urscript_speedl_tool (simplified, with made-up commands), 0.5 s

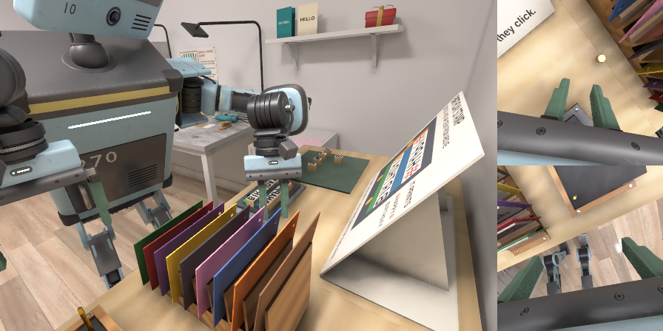R -278 205 260, -1 100 0, -74 0 -67, 110. L 34 298 414, 0 95 -31, -100 -1 -5, 30. Base. Camera 366, -3 41 91, 100 7 0

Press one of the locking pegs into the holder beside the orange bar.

right: speedl(in_tool([0.000, 0.000, 0.000, 0.00, 0.00, 0.00]), a=5)
right: rq_move(0)
left: speedl(in_tool([0.073, 0.030, 0.046, -0.43, 0.16, 1.12]), a=5)
left: rq_move(185)
set_base([0.000, 0.000, 0.000])
